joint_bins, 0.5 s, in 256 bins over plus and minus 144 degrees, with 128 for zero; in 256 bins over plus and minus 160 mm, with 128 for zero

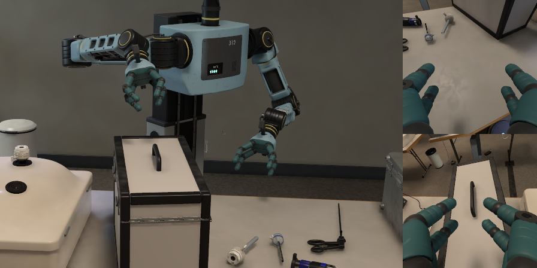R joints 92 126 -77 129 -114 54 -37, 397 -570 410, 75 -38 -54, -56 -80 -21, 36, tips 18 -26 131, 19 26 131, -19 26 131, -19 -26 131. L joints 17 22 -57 111 -144 41 -101, 389 -120 128, 32 -80 -51, -93 -37 0, 97, tips 19 57 131, 19 -57 131, -19 -57 131, -19 57 131. Torso joints 710. Camera 1713 -1666 824, -68 67 -28, 69 72 4

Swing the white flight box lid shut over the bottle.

done
